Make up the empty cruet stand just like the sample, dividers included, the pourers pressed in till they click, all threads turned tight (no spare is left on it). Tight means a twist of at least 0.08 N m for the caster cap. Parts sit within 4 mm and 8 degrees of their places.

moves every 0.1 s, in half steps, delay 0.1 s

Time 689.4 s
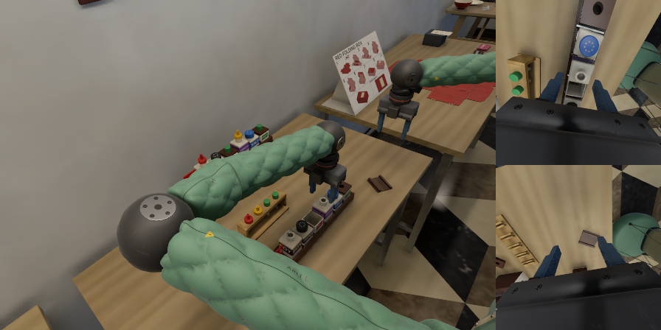C540 R609659468500600500574500432070e734605455 L538669412500600500573500431057e456589317

L395488545e488514484
L390500547e491516490
L400512544e494524500
L417524536e496528504
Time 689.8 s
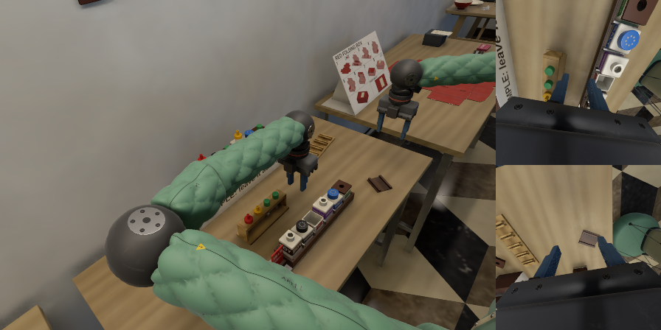C540 R609659468500600500574500432070e735605455 L516668422501600500573499431033e453592313

L441534523
L465536512
L487530504
L497522500
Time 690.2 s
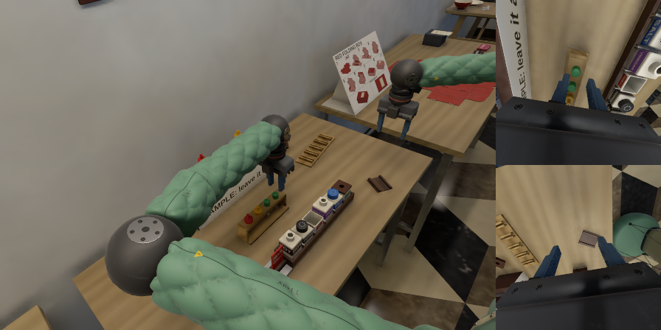C540 R609659468500600500574500432070e735605455 L505675426500600500573499431033e452596313

L500514497
L500508497
L500504497
L500502497
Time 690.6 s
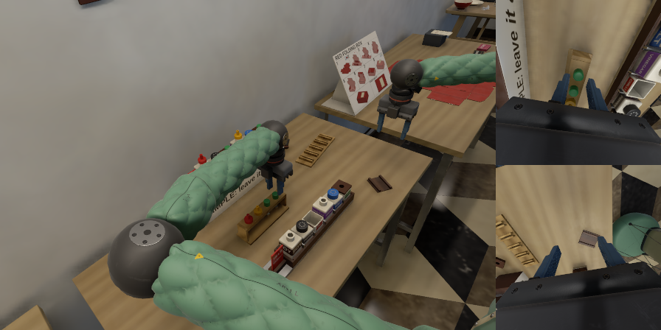C540 R609659468500600500574500432070e735605455 L505678427500600500573500431033e452598314

hold
hold
hold
L501512499
L501526499
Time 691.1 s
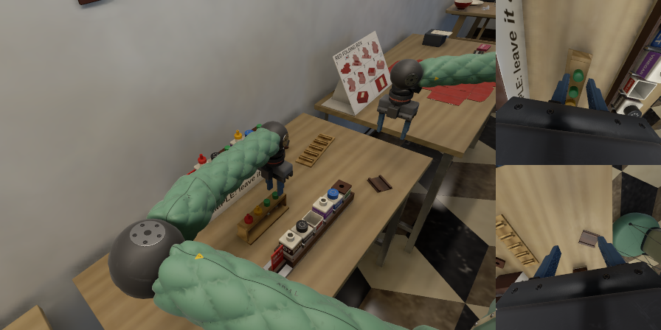C540 R609659468500600500574500432070e735605455 L505679427500600500573500431033e452599314

L501530499
L499520499500500500482e503512513
L499508499
hold
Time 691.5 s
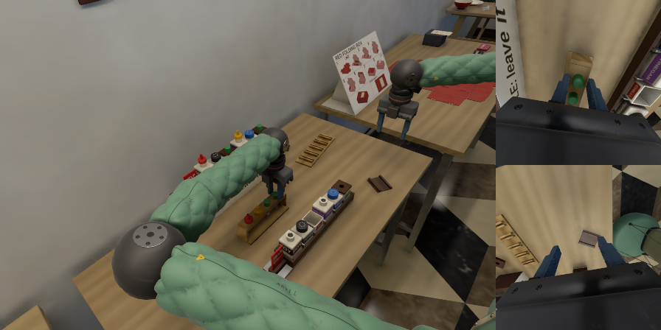C540 R609659468500600500574500432070e735604455 L505684427500600500573500431033e452600315

L500498497
L500498497
hold
L500498497500500500493
L500498497500500500504
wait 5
L500482497
